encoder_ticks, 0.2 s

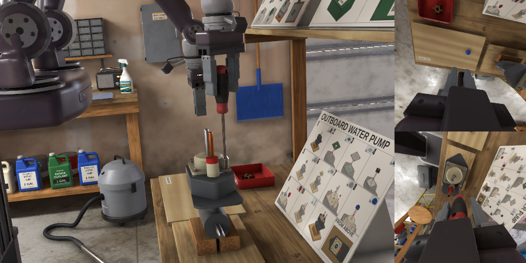R joints -9 16 27 93 -1 45 -108, 447 -130 390, -1 -1 -100, 89 46 -1, 48. L joints -1 10 63 72 0 34 1, 437 185 284, 1 0 -100, 0 -100 0, 19. Torso joints 997. Base. Camera 267 -1110 533, 12 97 -23, 99 -14 -7
1946,2235,2352,3104,2041,2557,822,48,2042,2159,2765,2870,2049,2438,2056,19,997,0,0,2048

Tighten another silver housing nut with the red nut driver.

1946,2234,2352,3105,2041,2557,515,48,2042,2159,2765,2870,2049,2438,2056,19,997,0,0,2048
